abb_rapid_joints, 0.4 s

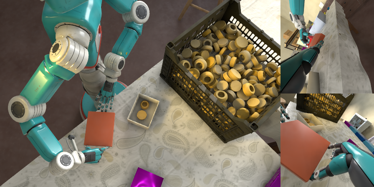R joints -50 31 58 92 105 -73 -51, 103 -368 70, 0 42 -91, 100 3 2, 46, tips 10 -8 81, 10 68 82, 4 29 49, -7 26 44, -14 26 39. L joints 55 -1 -110 102 33 -38 17, 108 -166 41, -3 -17 -99, 23 96 -17, 19, tips 36 -68 49, 18 -95 64, 3 -99 66, -11 -95 64, -27 -82 55. Torso joints 341. Camera 265 -454 929, -3 33 -94, 100 8 0
T_ROB_R: MoveAbsJ [-50.3,30.7,57.6,91.9,105.3,-73.0,-51.2], vmax, fine, tool0;
T_ROB_R: g_MoveTo 46.3;
T_ROB_R: Set_thumb [10.1,-7.7,81.1];
T_ROB_R: Set_index [10.1,68.4,81.6];
T_ROB_R: Set_middle [4.1,28.6,48.8];
T_ROB_R: Set_ring [-6.5,26.4,43.5];
T_ROB_R: Set_little [-13.8,26.1,39.3];
T_ROB_L: MoveAbsJ [54.8,-1.0,-110.3,102.4,33.2,-38.0,17.0], vmax, fine, tool0;
T_ROB_L: g_MoveTo 18.7;
T_ROB_L: Set_thumb [36.1,-68.4,49.4];
T_ROB_L: Set_index [17.6,-95.0,63.9];
T_ROB_L: Set_middle [3.1,-99.0,66.4];
T_ROB_L: Set_ring [-11.3,-95.5,64.3];
T_ROB_L: Set_little [-26.9,-82.1,55.2];
Set_torso [340.7];

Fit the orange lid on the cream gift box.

T_ROB_R: MoveAbsJ [-50.4,30.5,57.5,92.1,105.3,-73.0,-51.2], vmax, fine, tool0;
T_ROB_R: g_MoveTo 30.7;
T_ROB_R: Set_thumb [15.7,-3.2,82.2];
T_ROB_R: Set_index [13.1,59.7,83.8];
T_ROB_R: Set_middle [4.1,28.6,48.9];
T_ROB_R: Set_ring [-6.6,26.6,42.9];
T_ROB_R: Set_little [-13.6,26.1,39.3];
T_ROB_L: MoveAbsJ [54.8,-1.4,-110.3,102.1,33.3,-38.2,17.1], vmax, fine, tool0;
T_ROB_L: g_MoveTo 22.7;
T_ROB_L: Set_thumb [36.2,-68.3,49.4];
T_ROB_L: Set_index [17.6,-94.9,63.9];
T_ROB_L: Set_middle [0.4,-106.3,57.8];
T_ROB_L: Set_ring [-11.6,-95.7,64.0];
T_ROB_L: Set_little [-26.1,-81.6,55.2];
